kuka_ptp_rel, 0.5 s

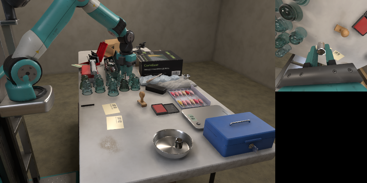R joints -27 38 97 0 45 -15, 666 119 164, 0 0 -100, 67 -74 0, 24. Torso joints 630. Camera 455 -920 538, 23 88 -42, 97 -25 0

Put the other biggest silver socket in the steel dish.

PTP_REL {A1 17.36, A2 -0.75, A3 3.39, A4 -0.03, A5 -3.07, A6 2.87}
GRIP(0.0)
